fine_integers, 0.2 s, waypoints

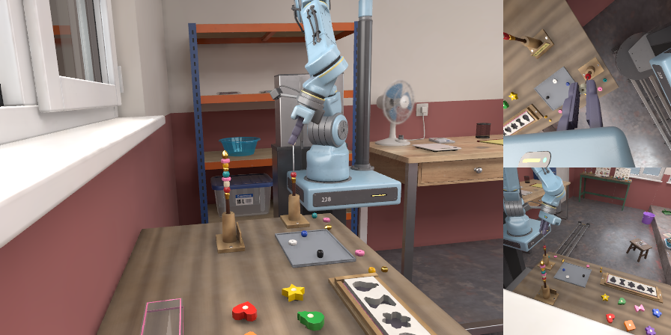R 381 -203 222, -16 -39 -91, -92 38 0, 11. Camera 1278 -432 330, -97 13 -19, 14 99 -4
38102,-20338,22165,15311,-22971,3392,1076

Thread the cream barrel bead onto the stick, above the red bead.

38079,-20318,21811,15324,-22965,3410,0
